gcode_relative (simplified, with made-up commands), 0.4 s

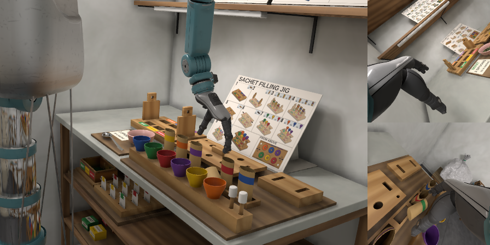R 69 -621 151, 11 10 -99, -55 -83 -14, 96, tips 15 -12 123, 21 103 125, 4 106 126. L 464 101 231, 27 -44 -86, -45 73 -51, 96, tips 15 12 123, 21 -106 124, 4 -106 125. Base. Camera -1029 -821 495, 93 25 -26, 28 -96 7

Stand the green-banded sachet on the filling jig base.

T1 G91 G1 X-19.5 Y-8.9 Z-23.7 A1.6 B0.1 C-16.0 S96.0
